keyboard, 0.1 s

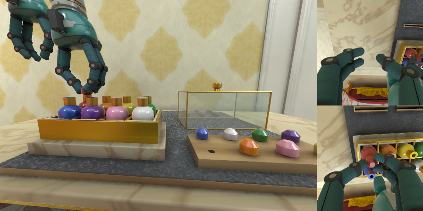R -171 -9 249, 10 100 0, 99 -10 -7, 10, tips 0 -13 144, 12 15 147, -12 13 146. L -339 -102 314, 1 100 1, 100 -1 -9, 22, tips 0 20 145, 12 -19 146, -12 -19 147. Base. Head 5 8. Camera 918, 0 14 99, 100 0 0

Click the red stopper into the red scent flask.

R> x10 thumb 0 -9 3 index 0 8 2 middle 0 8 2
